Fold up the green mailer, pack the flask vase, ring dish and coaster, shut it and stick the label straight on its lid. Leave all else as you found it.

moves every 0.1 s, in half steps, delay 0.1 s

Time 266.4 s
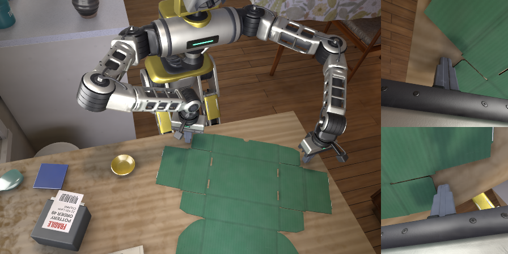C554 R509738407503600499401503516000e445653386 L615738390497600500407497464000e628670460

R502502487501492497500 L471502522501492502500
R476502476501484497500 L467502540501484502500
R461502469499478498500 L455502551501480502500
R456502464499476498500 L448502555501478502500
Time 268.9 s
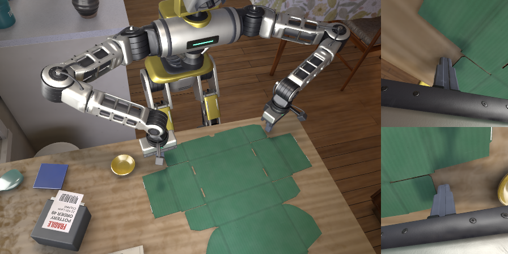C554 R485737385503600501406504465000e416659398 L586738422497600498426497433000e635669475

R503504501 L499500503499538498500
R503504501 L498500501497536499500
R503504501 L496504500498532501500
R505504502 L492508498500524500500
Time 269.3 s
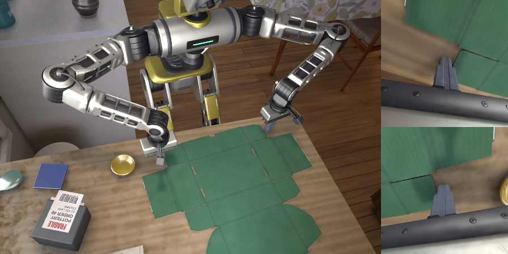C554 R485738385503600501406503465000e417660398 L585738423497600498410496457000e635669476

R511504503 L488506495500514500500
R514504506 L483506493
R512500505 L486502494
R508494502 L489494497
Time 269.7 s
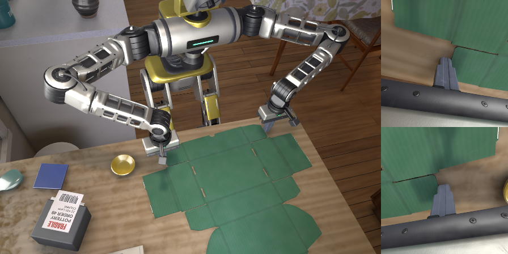C554 R487738386502600501406503465000e418659396 L584738422498600499406498465000e635669473

R508482502 L489482497
R509470504 L488470495e499482498
R513466507502500495500 L486466494
R514470506 L486470494497498506500
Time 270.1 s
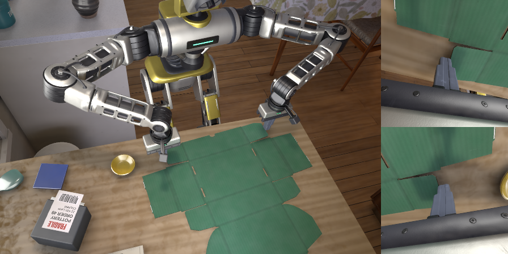C554 R487734386502600501406502465000e418658397 L583734422498600499406498465000e635667473

R503486501502500492500 L497488499
R488506495 L511506503497500506500
R485520492 L514520504
R489528497 L509526504
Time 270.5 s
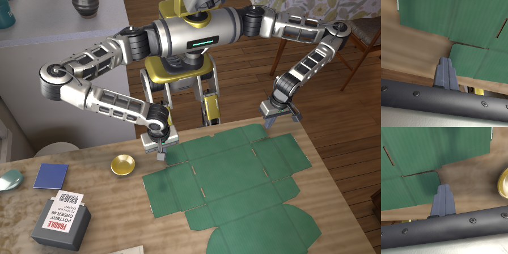C554 R487732386506600502406506465000e415658399 L584732422494600497406494465000e635666475

R495530498 L504530503
R500526500 L500526500
R508514502 L494516497
R514504506e513492491 L486504494501500502500
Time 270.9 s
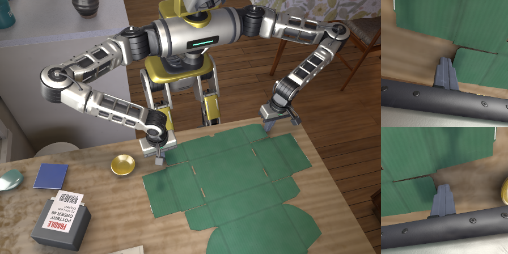C554 R486738386506600502406506465000e415661399 L584738423494600497406494465000e636669476

R512496505501500497500 L486498496499500503500
R508490502503500494500 L491490496497500506500
R512474505505500484500 L487474493493500517500
R520462508507500476500 L480462492491500525500
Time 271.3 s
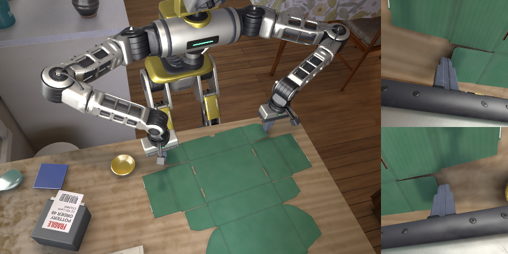C554 R487736386509600503407509466000e416660398 L583736422491600497407491465000e635669476

R529458512510498472500 L469458489489500526500
R537462514509498475500 L461460487490500524500
R545470517507500483500 L453468484494500519500
R549480519505500488500 L449480482496500514500e494490476
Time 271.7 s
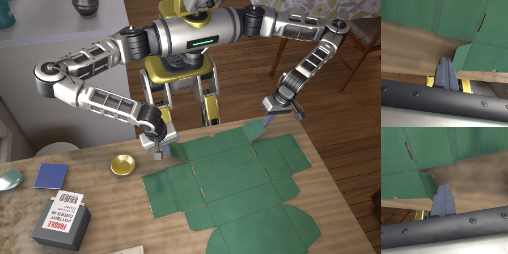C554 R494727389526596509410528467000e411660402 L576727420474596490410472467000e637668480

R546484518 L454486482
R545490517e537480476 L455490483
R545500517 L455498483499500498500
R544506515499500503500 L457506482501500497500
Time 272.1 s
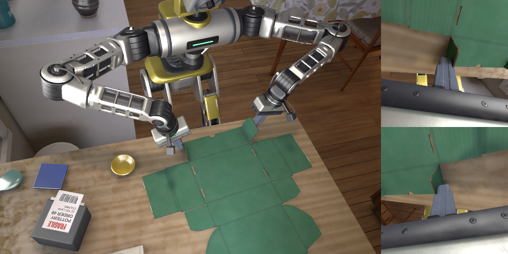C554 R503725392529595510411530467000e416658398 L567725416471595489411469467000e635667474

R542514516498500505500 L458514484502500495500
R540520515498500508500 L460522485502500492500
R534528513496500509500 L464528488504500491500
R531534511498500508500 L469532489504500491500
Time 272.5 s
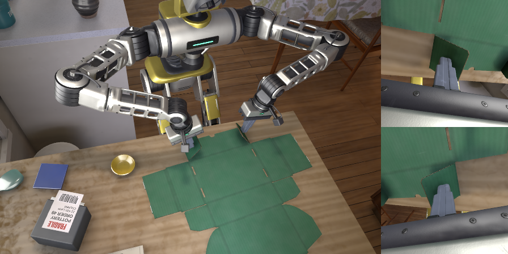C554 R512728395524597509409525466000e428655392 L558728413476597491409475466000e630667462

R525538509498498505500 L476538490
R519538506497500504500 L483540493501500497500
R509526504499500503500 L489526497
R501504502 L497504499
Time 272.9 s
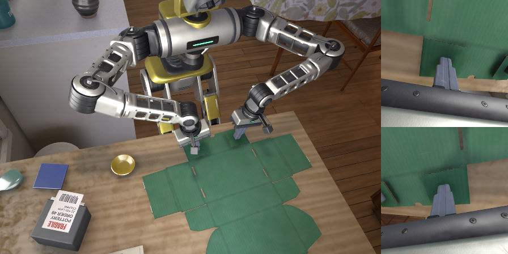C554 R517736397519598507408521466000e438657387 L554736411480598492408479466000e625669454

R487478498e480484509 L512478505500500500500
R472448490e458474520 L526448511
R455430483498500501500e444472530 L543430518501500497500
R443432478498500505500 L557432522503500496500
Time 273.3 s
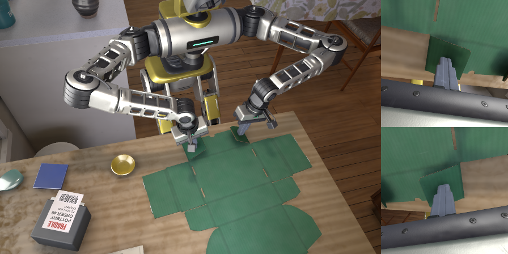C554 R513728396519598507408521466000e435654389 L557728413481598492408479466000e626667456

R426454472497500511500 L576454528504500491500
R417478463496500514500 L588478525505500488500e525484559
R436498439497500511500 L586498495505500488500e515492537
R466510414497500511500 L579510458503500489500e504500507
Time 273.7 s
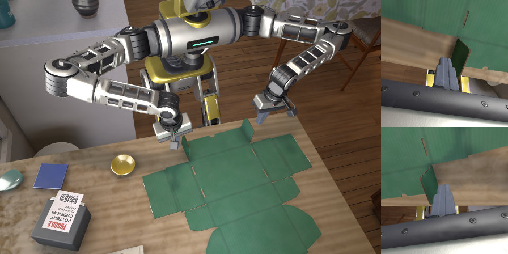C554 R496720386512599504407513465000e420652397 L576720416488599495407487465000e633661471

R493516402498500510500 L567516430504500491500
R513512400497500506500 L555512416
R522510400497500504500 L550508410502500495500
R524508401497500504500e563504469 L549508408
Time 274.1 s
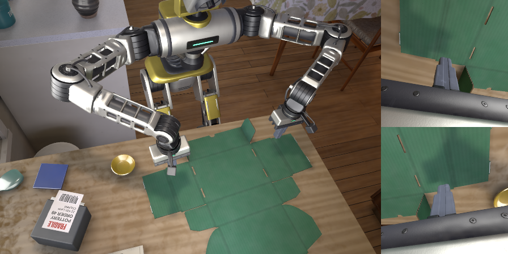C554 R497723365507600503407508465000e429653392 L590723400493600498407493465000e630663463

R525508398497500504500e568504470 L546510408500500496500
R525510398497500504500e572510473 L547510409500500496500
R524514401497500504500e575516476 L547514409500500496500
R522520409 L543520416
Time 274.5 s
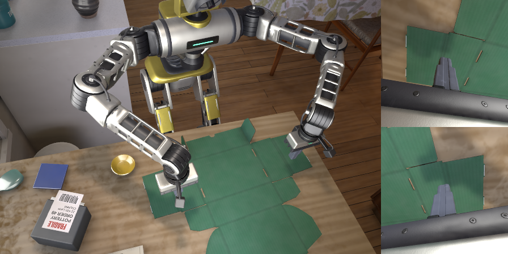C554 R501725346504600503406505465000e440655387 L599725383495600499406495465000e624664454

R515540435496500502500 L530540441499500498500
R509556466 L514556467
R506540486 L506540486498500496500
R502514495 L502514495
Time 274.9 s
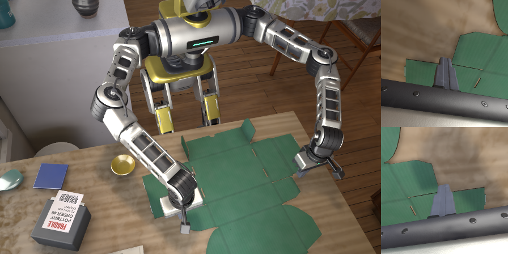C554 R504733334503600502406504465000e453661383 L604734372496600499406496465000e616669444

R500502500 L499500498
hold
hold
hold
R503516501 L496516497
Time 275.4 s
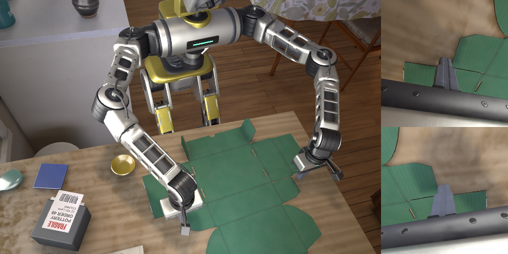C554 R504734334503600501406503465000e453662383 L604734371497600499406497465000e615670443

R507532501 L494532494
R513526502 L489526492
R514508504 L486508494
R511500503 L488500495
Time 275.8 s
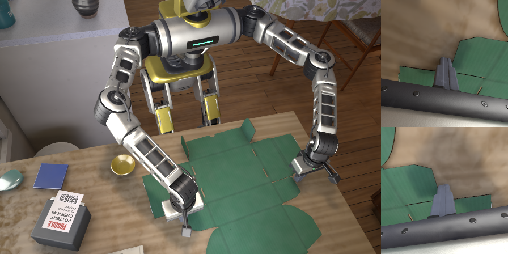C554 R505738334503600501406503465000e455664383 L603738371497600499406497465000e614672442

R509494504 L491494496
R509482504 L491482496
R511470503501500497500 L489470497499502503500
R514466506502500495500 L484466495498502505500
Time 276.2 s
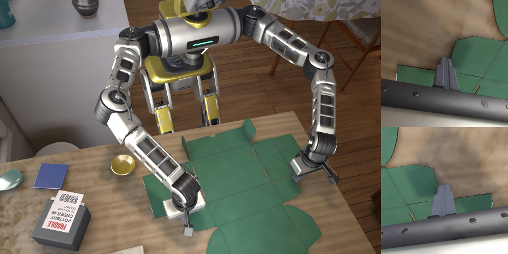C554 R506736334502600501406502465000e455663383 L603736370498600499406498465000e614670441

R514468506 L484470495
R504484503503500494500 L495484498497500506500
R489504497503500494500 L509504504
R486520494 L514520506500500504500
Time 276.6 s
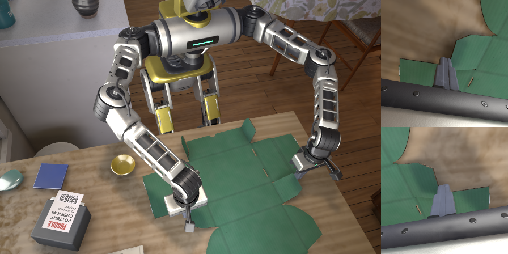C554 R507731335505600502406505466000e454661383 L601731370496600498406495465000e614669442

R491526496 L511526503
R496528497 L505528502
R500526500 L500526500
R506516503 L492516498
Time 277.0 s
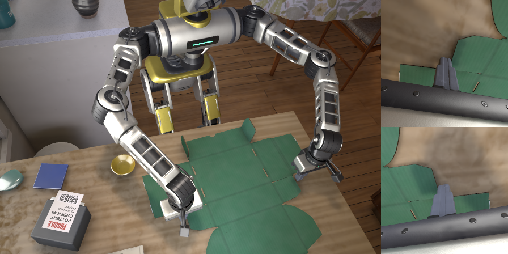C554 R505737334506600503406507466000e453665383 L604737371494600498407493465000e615673443

R512504505 L486504494
R514496504501498497500 L488498495499500503500
R511490503501498493500 L492490498497500506500
R514474506505500484500 L486476496492500515500
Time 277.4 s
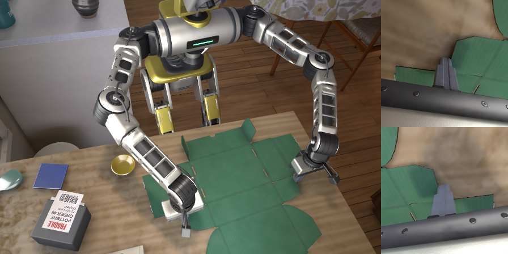C554 R506738334506600503406507466000e454665383 L602738370494600498407493465000e614673442

R521462509509500475500 L477462492490500524500
R531458511511500474500 L468456487489502526500
R540460515510498476500 L458458486491502525500
R549468519506498481500e503488501 L450468483494502519500
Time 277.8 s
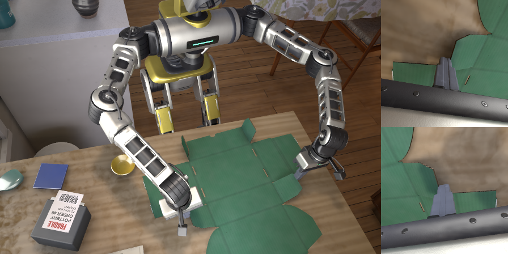C554 R509731335520598507408521467000e450665383 L600731369481598492408479466000e617672445

R554480521504500486500 L446482479496502514500e489492488
R548486518 L453486480
R547488516 L453488484
R547498516 L453500484
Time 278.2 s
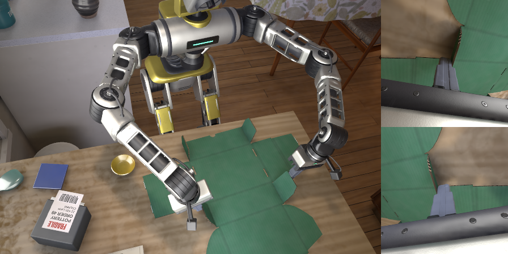C554 R520725339529595510411531467000e453662383 L589725365471595489411469467000e614670442

R544506515499500503500 L455506483501500497500
R541516517498500505500 L458514484503500494500
R540522515498500508500 L463522486504498491500
R536528512497500511500 L466530487504498491500
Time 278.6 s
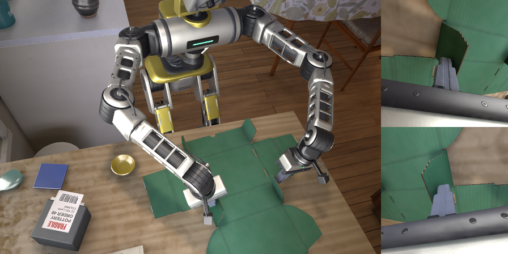C554 R528726342527596510410529467000e459662383 L580726362473596490410472467000e609670438

R531534511496500509500 L469534489502500492500
R524540510497500506500 L475540491501500493500
R517540507 L483540493502500495500
R511526503 L491526496
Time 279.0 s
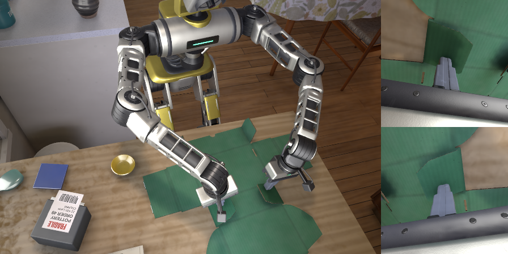C554 R535733345520598507408522466000e467665383 L574733360480598492409478466000e603672433

R503506501500500500500 L497504499
R492482498 L508482502
R479456491 L520456508
R465436485498500501500 L536438512499500498500
